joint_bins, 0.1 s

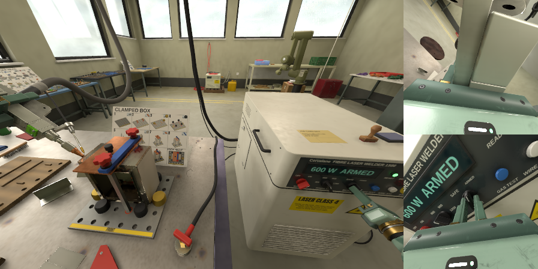R joints 76 71 -108 77 81 53 10, 631 -518 63, 100 6 0, 5 -89 -46, 15. L joints 120 105 -93 99 -81 17 25, 543 621 379, 100 4 -2, 4 -71 70, 48. Torso joints 210. Base. Head 9 31. Camera 215 16 515, 84 13 -52, 16 -99 0

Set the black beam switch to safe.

128 128 127 128 128 130 159 34 128 128 128 128 128 128 128 86 128 128 128 128 128 128
